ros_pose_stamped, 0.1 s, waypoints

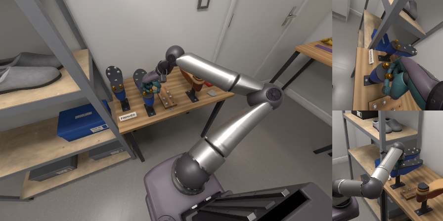R 472 4 168, 0 0 -100, 59 81 0, 8, tips 17 30 106, 18 61 109, 6 44 74, -10 41 66, -21 39 60. Base. Camera 10 122 627, 56 -25 -79, -40 -91 0
pose: {position: {x: 0.4723, y: 0.0035, z: 0.1684}, orientation: {x: -0.309, y: -0.951, z: 0.000, w: 0.002}}
gripper: {position: 0.0076}
thumb: {thumb_x: 0.0172, thumb_y: 0.0296, thumb_z: 0.1063}
index: {index_x: 0.0181, index_y: 0.0605, index_z: 0.1086}
middle: {middle_x: 0.0060, middle_y: 0.0438, middle_z: 0.0743}
ring: {ring_x: -0.0098, ring_y: 0.0406, ring_z: 0.0657}
little: {little_x: -0.0215, little_y: 0.0392, little_z: 0.0596}
base: {forward: 0.0000, left: 0.0000, turn_left: 0.000}

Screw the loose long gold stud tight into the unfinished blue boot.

pose: {position: {x: 0.4716, y: 0.0025, z: 0.1681}, orientation: {x: -0.491, y: -0.871, z: 0.001, w: -0.002}}
gripper: {position: 0.0000}
thumb: {thumb_x: 0.0182, thumb_y: 0.0363, thumb_z: 0.1037}
index: {index_x: 0.0192, index_y: 0.0545, index_z: 0.1041}
middle: {middle_x: 0.0060, middle_y: 0.0437, middle_z: 0.0717}
ring: {ring_x: -0.0098, ring_y: 0.0406, ring_z: 0.0627}
little: {little_x: -0.0204, little_y: 0.0392, little_z: 0.0566}
base: {forward: 0.0000, left: -0.0002, turn_left: 0.000}
